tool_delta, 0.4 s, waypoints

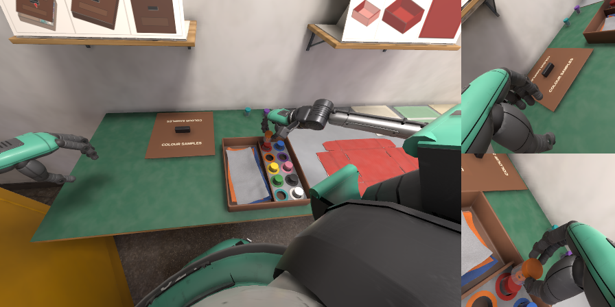R 176 430 437, 1 99 17, -57 -14 81, 25, tips 14 27 124, 24 66 126, 7 66 125, -11 43 56, -22 42 50. L -348 331 200, 11 97 21, -44 24 -87, 50, tips 15 -14 124, 21 -79 126, 4 -79 125, -13 -79 122, -28 -82 109. Base. Head -30 48. Camera 558, 4 80 61, 100 -5 0

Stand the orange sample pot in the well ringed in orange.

R510459510501500501486t501512497i499492498m500495498r500500500l501499500 L500500499500500501501t500500500i500500500m500500500r500500500l500500500 B500500501 E501500
